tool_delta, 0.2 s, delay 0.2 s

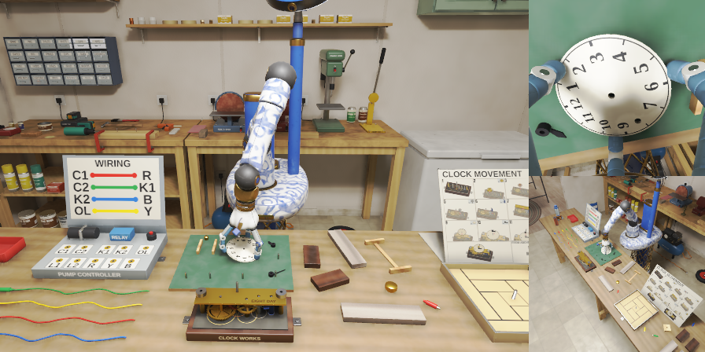R -73 618 917, -9 99 7, -74 -11 66, 106, tips 0 -63 147, 53 29 146, -53 29 147. Base. Camera 651, 0 38 93, 100 0 0

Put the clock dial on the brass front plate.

R518520501496502490483t500502500i493498501m507498501 B500500500
